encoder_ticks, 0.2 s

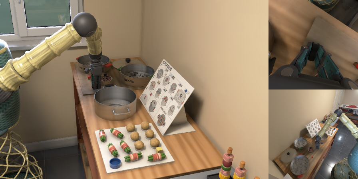R joints 129 18 42 109 -58 -52 68, 681 -23 46, 0 0 -100, 7 100 0, 21. Torso joints 579. Base. Camera -52 -1656 927, 48 75 -45, 85 -52 3
3510,2254,2531,3287,1386,1458,2819,21,579,0,0,2048

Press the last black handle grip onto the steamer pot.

3547,2284,2537,3295,1410,1423,2794,9,578,0,0,2048
